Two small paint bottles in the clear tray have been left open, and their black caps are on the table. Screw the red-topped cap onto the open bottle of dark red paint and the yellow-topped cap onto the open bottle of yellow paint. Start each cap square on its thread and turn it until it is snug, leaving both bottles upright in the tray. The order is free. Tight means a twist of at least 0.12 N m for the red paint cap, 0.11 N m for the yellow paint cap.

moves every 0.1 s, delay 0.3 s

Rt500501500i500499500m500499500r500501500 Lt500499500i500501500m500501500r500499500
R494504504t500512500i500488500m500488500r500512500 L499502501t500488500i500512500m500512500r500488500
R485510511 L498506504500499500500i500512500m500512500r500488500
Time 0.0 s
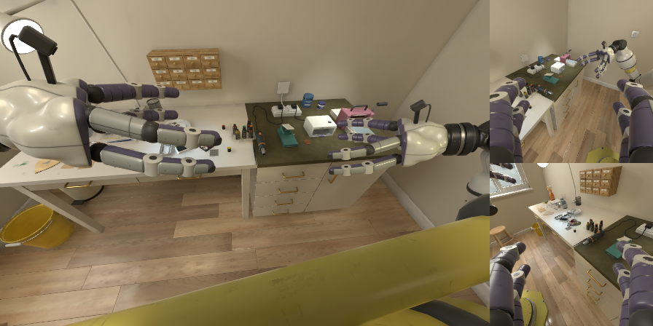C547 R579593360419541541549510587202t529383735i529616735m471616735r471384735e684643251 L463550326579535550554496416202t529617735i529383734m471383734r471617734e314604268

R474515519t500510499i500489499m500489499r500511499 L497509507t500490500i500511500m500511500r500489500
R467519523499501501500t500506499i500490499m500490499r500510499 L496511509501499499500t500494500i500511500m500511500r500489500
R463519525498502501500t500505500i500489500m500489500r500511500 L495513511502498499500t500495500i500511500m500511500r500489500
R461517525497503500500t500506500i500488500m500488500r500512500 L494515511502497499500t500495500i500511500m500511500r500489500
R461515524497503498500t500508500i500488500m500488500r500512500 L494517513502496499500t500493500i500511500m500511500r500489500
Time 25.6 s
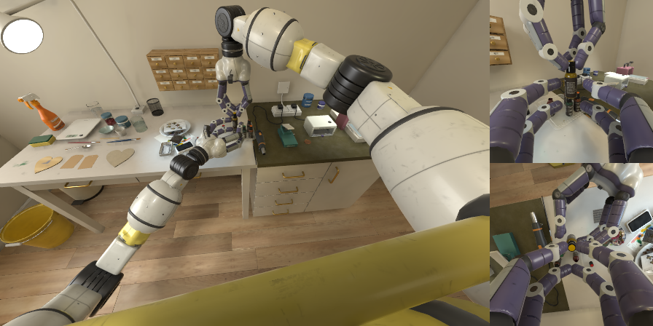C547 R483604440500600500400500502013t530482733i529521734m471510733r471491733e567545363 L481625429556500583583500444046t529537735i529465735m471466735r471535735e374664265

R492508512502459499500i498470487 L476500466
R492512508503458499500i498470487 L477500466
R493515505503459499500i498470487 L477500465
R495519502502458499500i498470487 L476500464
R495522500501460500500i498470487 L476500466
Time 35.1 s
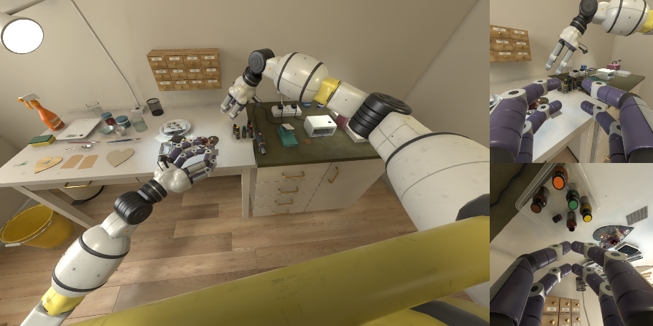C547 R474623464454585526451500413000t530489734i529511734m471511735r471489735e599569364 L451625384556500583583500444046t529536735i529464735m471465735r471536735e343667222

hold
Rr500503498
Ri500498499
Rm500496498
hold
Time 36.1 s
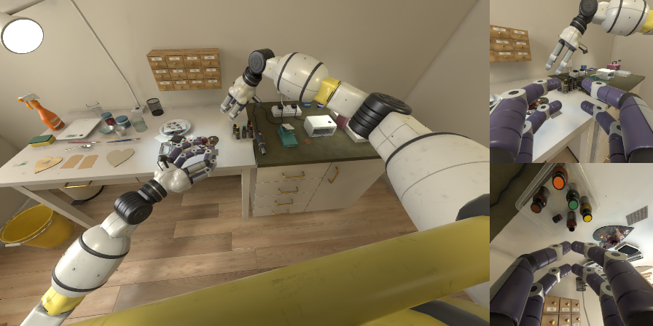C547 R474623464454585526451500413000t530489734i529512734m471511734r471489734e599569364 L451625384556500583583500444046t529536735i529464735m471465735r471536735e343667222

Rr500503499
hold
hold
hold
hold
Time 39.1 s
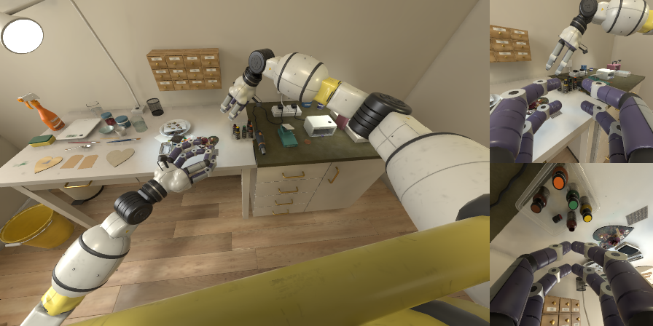C547 R474623464454585526451500413000t530489734i529512734m471511734r471489734e599569364 L451625384556500583583500444046t529536735i529464735m471465735r471536735e343667222

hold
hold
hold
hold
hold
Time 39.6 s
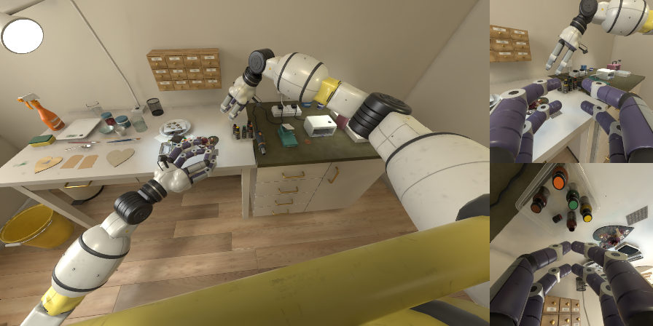C547 R474623464454585526451500413000t530489734i529512734m471511734r471489734e599569364 L451625384556500583583500444046t529536735i529464735m471465735r471536735e343667222

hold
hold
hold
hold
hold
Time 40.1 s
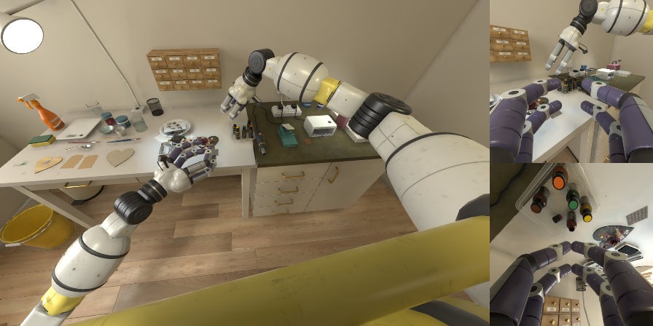C547 R474623464454585526451500413000t530489734i529512734m471511734r471489734e599569364 L451625384556500583583500444046t529536735i529464735m471465735r471536735e343667222

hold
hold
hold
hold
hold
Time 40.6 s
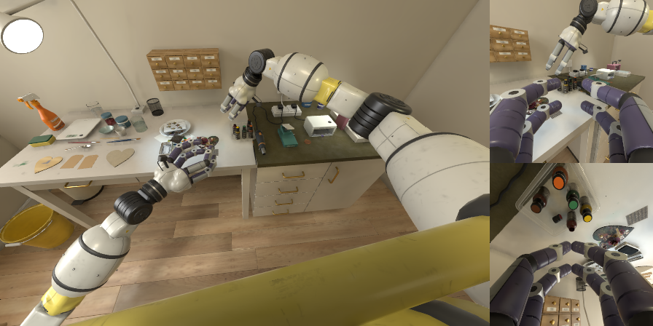C547 R474623464454585526451500413000t530489734i529512734m471511734r471489734e599569364 L451625384556500583583500444046t529536735i529464735m471465735r471536735e343667222

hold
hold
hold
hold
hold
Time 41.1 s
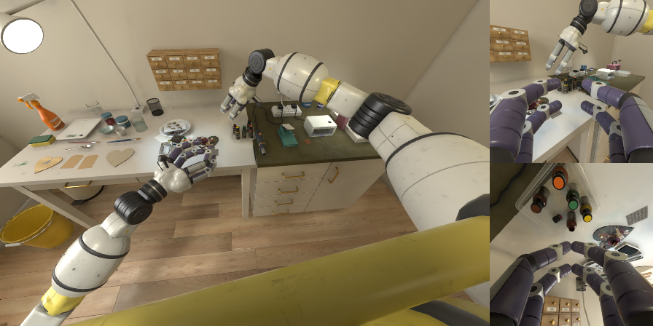C547 R474623464454585526451500413000t530489734i529512734m471511734r471489734e599569364 L451625384556500583583500444046t529536735i529464735m471465735r471536735e343667222

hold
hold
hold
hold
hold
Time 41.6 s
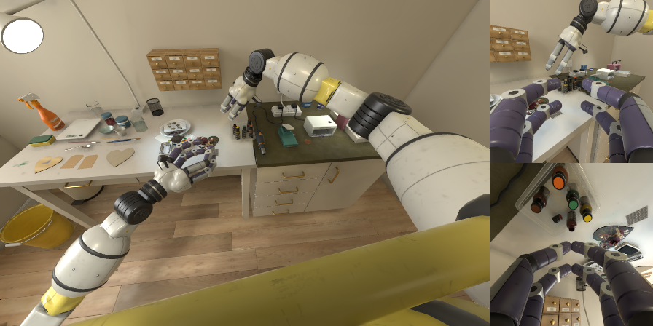C547 R474623464454585526451500413000t530489734i529512734m471511734r471489734e599569364 L451625384556500583583500444046t529536735i529464735m471465735r471536735e343667222

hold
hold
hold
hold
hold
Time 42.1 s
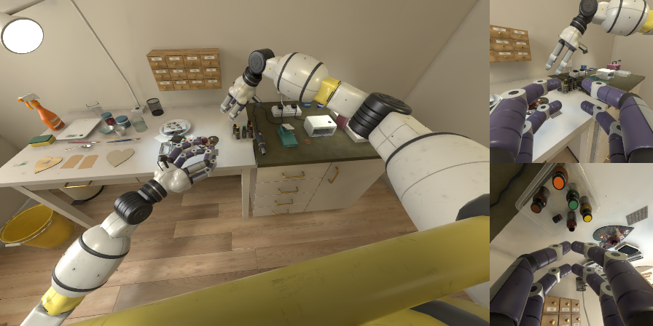C547 R474623464454585526451500413000t530489734i529512734m471511734r471489734e599569364 L451625384556500583583500444046t529536735i529464735m471465735r471536735e343667222

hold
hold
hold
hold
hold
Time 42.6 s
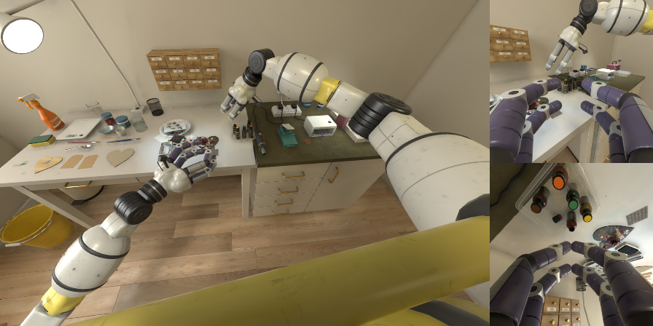C547 R474623464454585526451500413000t530489734i529512734m471511734r471489734e599569364 L451625384556500583583500444046t529536735i529464735m471465735r471536735e343667222

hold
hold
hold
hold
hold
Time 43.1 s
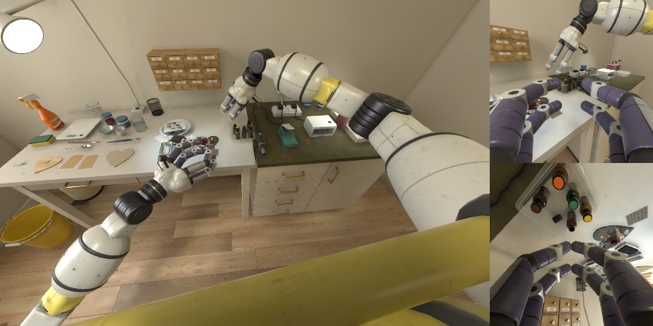C547 R474623464454585526451500413000t530489734i529512734m471511734r471489734e599569364 L451625384556500583583500444046t529536735i529464735m471465735r471536735e343667222

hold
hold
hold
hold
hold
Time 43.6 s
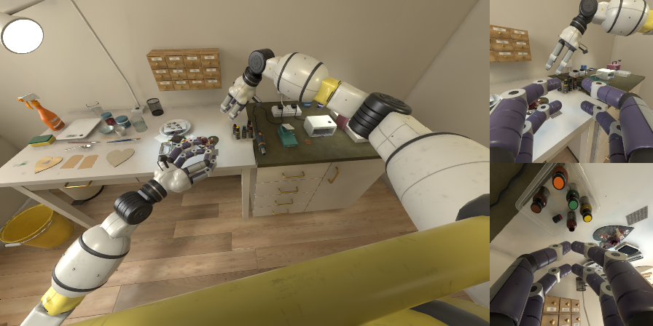C547 R474623464454585526451500413000t530489734i529512734m471511734r471489734e599569364 L451625384556500583583500444046t529536735i529464735m471465735r471536735e343667222

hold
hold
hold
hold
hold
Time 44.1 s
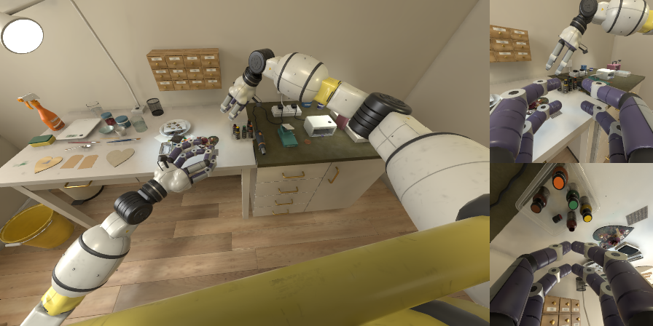C547 R474623464454585526451500413000t530489734i529512734m471511734r471489734e599569364 L451625384556500583583500444046t529536735i529464735m471465735r471536735e343667222

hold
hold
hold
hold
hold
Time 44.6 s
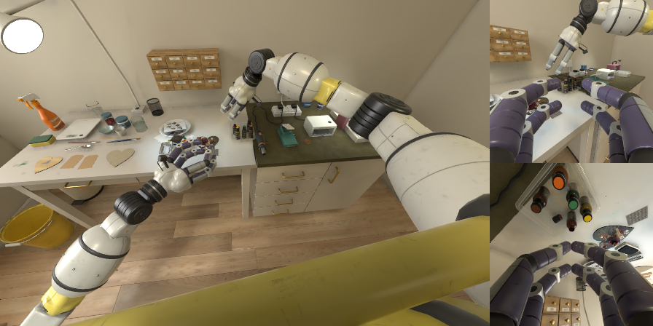C547 R474623464454585526451500413000t530489734i529512734m471511734r471489734e599569364 L451625384556500583583500444046t529536735i529464735m471465735r471536735e343667222

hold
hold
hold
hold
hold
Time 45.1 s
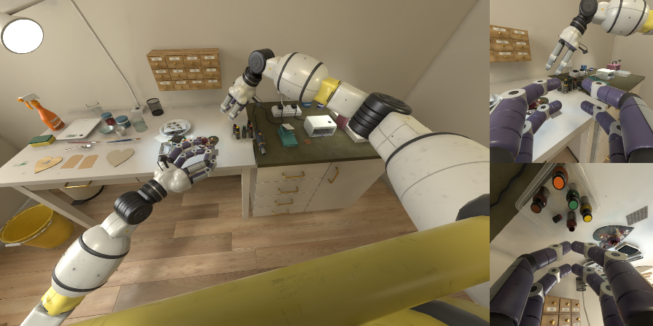C547 R474623464454585526451500413000t530489734i529512734m471511734r471489734e599569364 L451625384556500583583500444046t529536735i529464735m471465735r471536735e343667222

hold
hold
hold
hold
hold
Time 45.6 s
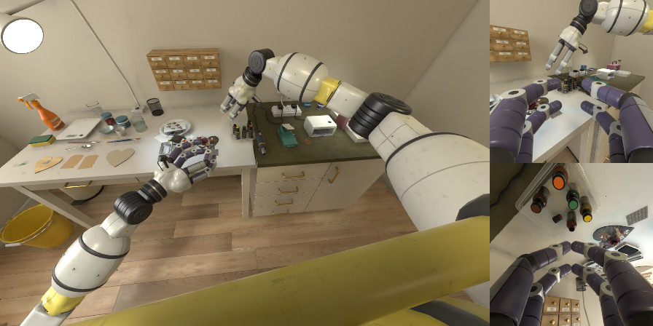C547 R474623464454585526451500413000t530489734i529512734m471511734r471489734e599569364 L451625384556500583583500444046t529536735i529464735m471465735r471536735e343667222

hold
hold
hold
hold
hold
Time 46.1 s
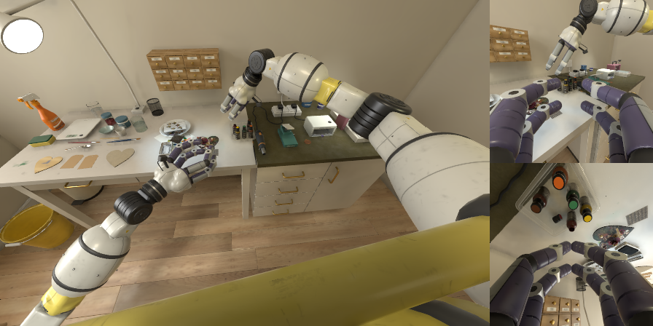C547 R474623464454585526451500413000t530489734i529512734m471511734r471489734e599569364 L451625384556500583583500444046t529536735i529464735m471465735r471536735e343667222

hold
hold
hold
hold
hold
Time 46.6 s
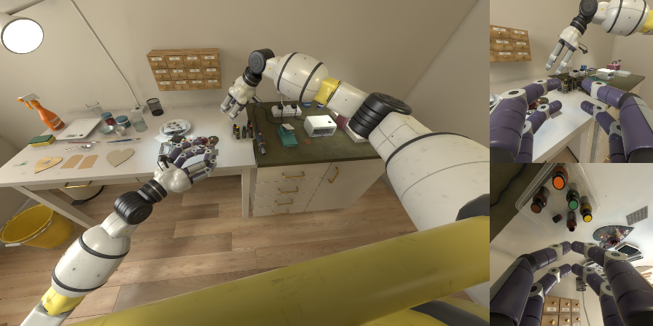C547 R474623464454585526451500413000t530489734i529512734m471511734r471489734e599569364 L451625384556500583583500444046t529536735i529464735m471465735r471536735e343667222

hold
hold
hold
hold
hold
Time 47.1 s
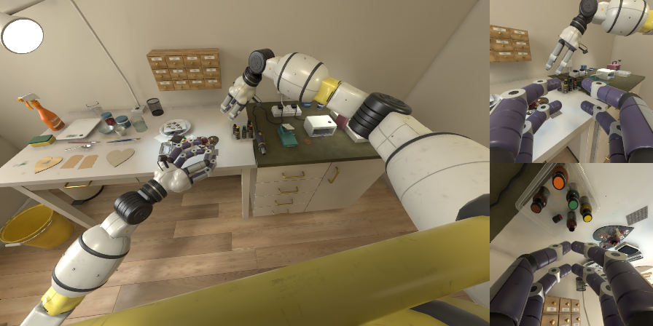C547 R474623464454585526451500413000t530489734i529512734m471511734r471489734e599569364 L451625384556500583583500444046t529536735i529464735m471465735r471536735e343667222

hold
hold
hold
hold
hold
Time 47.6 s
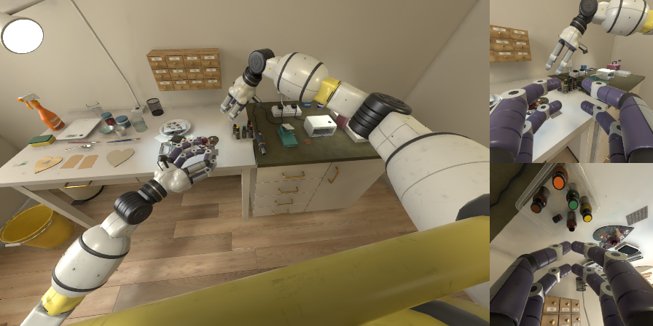C547 R474623464454585526451500413000t530489734i529512734m471511734r471489734e599569364 L451625384556500583583500444046t529536735i529464735m471465735r471536735e343667222

hold
hold
hold
hold
hold
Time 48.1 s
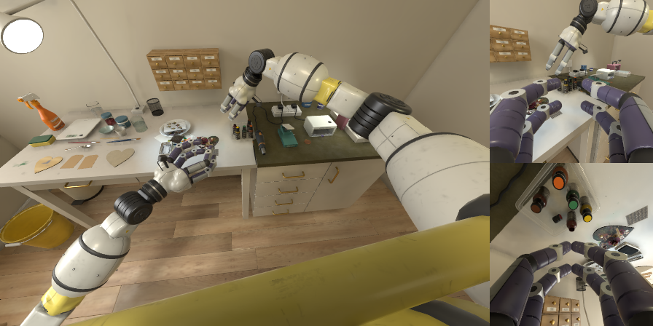C547 R474623464454585526451500413000t530489734i529512734m471511734r471489734e599569364 L451625384556500583583500444046t529536735i529464735m471465735r471536735e343667222

hold
hold
hold
hold
hold
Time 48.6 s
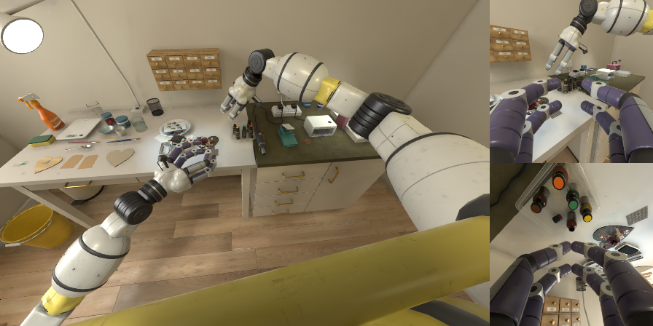C547 R474623464454585526451500413000t530489734i529512734m471511734r471489734e599569364 L451625384556500583583500444046t529536735i529464735m471465735r471536735e343667222

hold
hold
hold
hold
hold
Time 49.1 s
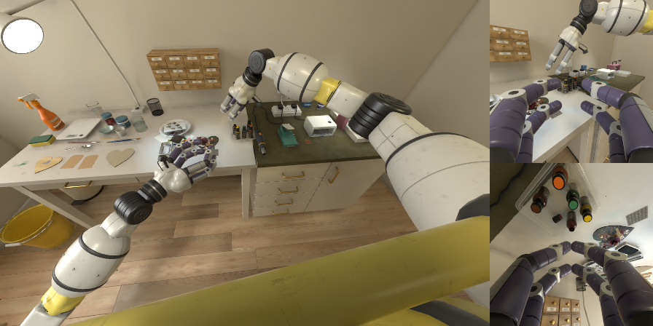C547 R474623464454585526451500413000t530489734i529512734m471511734r471489734e599569364 L451625384556500583583500444046t529536735i529464735m471465735r471536735e343667222

hold
hold
hold
hold
hold
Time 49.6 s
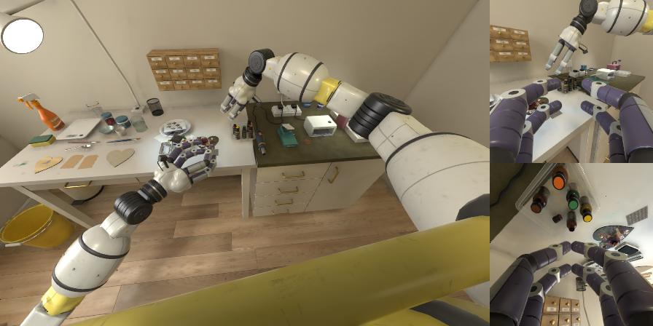C547 R474623464454585526451500413000t530489734i529512734m471511734r471489734e599569364 L451625384556500583583500444046t529536735i529464735m471465735r471536735e343667222

hold
hold
Rr500504499
hold
hold
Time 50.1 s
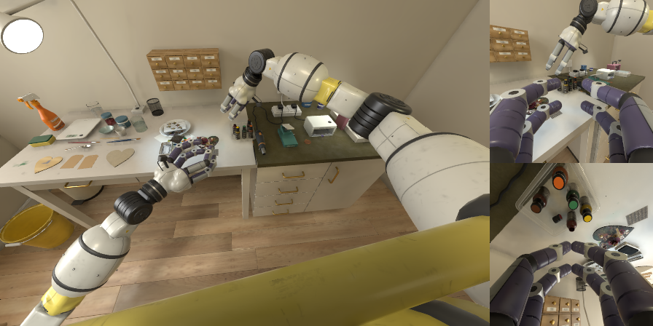C547 R474623464454585526451500413000t530489734i529512734m471511734r471489734e599569364 L451625384556500583583500444046t529536735i529464735m471465735r471536735e343667222

hold
Rr500503498
Rm500497498
hold
Rr500503499
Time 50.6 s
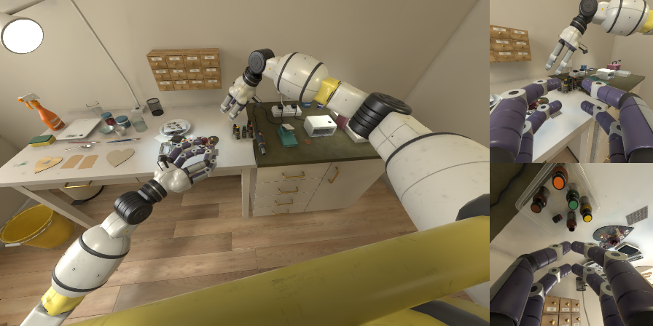C547 R474623464454585526451500413000t530489734i529512734m471511735r471489734e599569364 L451625384556500583583500444046t529536735i529464735m471465735r471536735e343667222

Rm500497499
hold
hold
hold
hold
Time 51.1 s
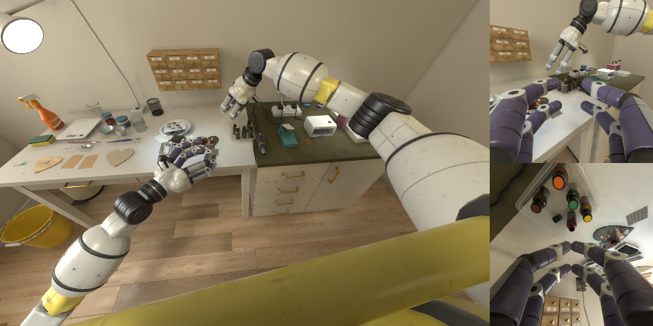C547 R474623464454585526451500413000t530489734i529512734m471511734r471489734e599569364 L451625384556500583583500444046t529536735i529464735m471465735r471536735e343667222

hold
hold
hold
hold
hold
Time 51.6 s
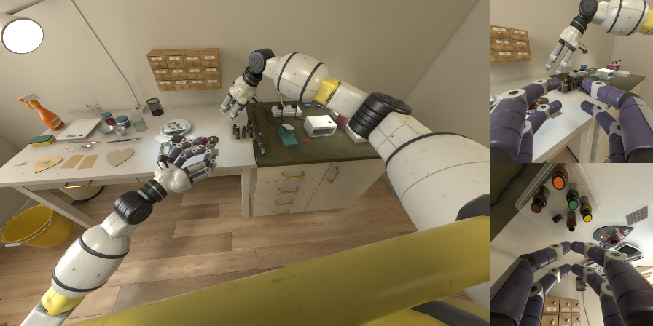C547 R474623464454585526451500413000t530489734i529512734m471512734r471489734e599569364 L451625384556500583583500444046t529536735i529464735m471465735r471536735e343667222

hold
hold
hold
hold
hold
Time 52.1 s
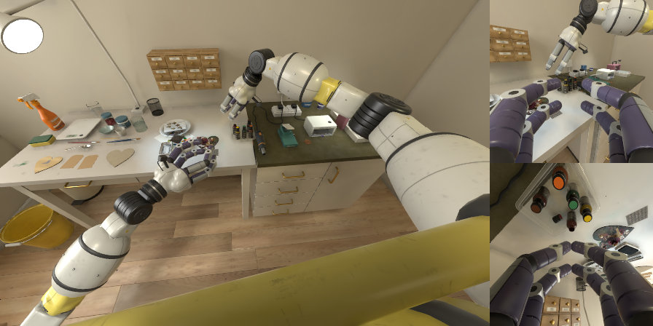C547 R474623464454585526451500413000t530489734i529512734m471512734r471489734e599569364 L451625384556500583583500444046t529536735i529464735m471465735r471536735e343667222

hold
hold
hold
hold
hold
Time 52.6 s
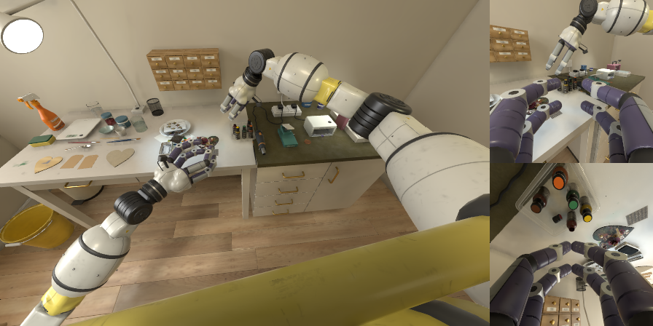C547 R474623464454585526451500413000t530489734i529512734m471512734r471489734e599569364 L451625384556500583583500444046t529536735i529464735m471465735r471536735e343667222

hold
hold
hold
hold
hold
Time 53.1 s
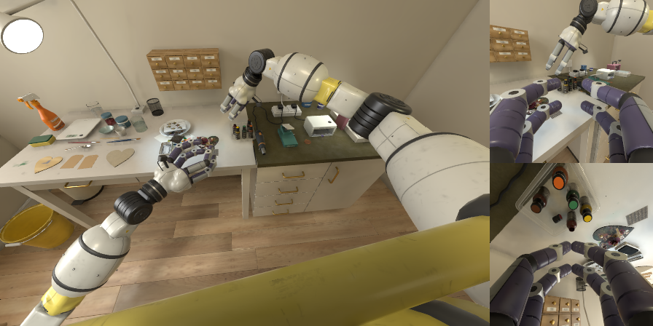C547 R474623464454585526451500413000t530489734i529512734m471512734r471489734e599569364 L451625384556500583583500444046t529536735i529464735m471465735r471536735e343667222

hold
hold
hold
hold
hold
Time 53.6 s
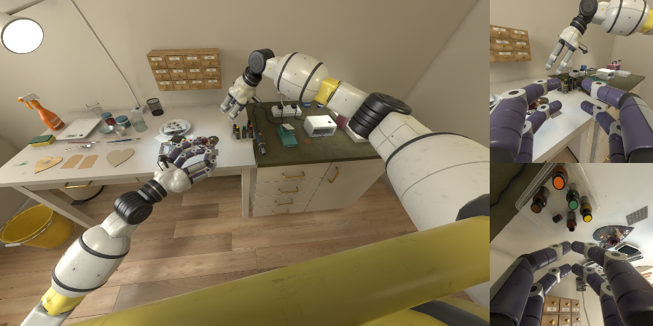C547 R474623464454585526451500413000t530489734i529512734m471512734r471489734e599569364 L451625384556500583583500444046t529536735i529464735m471465735r471536735e343667222

hold
hold
hold
hold
hold
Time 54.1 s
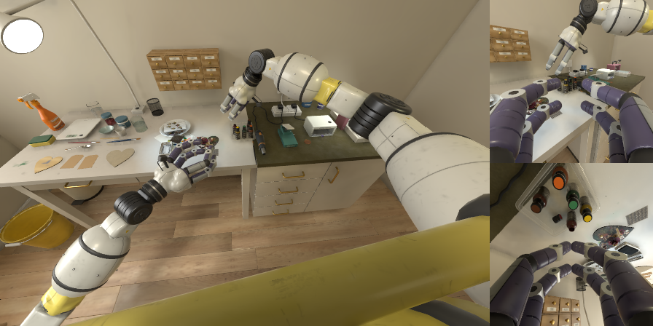C547 R474623464454585526451500413000t530489734i529512734m471512734r471489734e599569364 L451625384556500583583500444046t529536735i529464735m471465735r471536735e343667222

hold
hold
hold
hold
hold
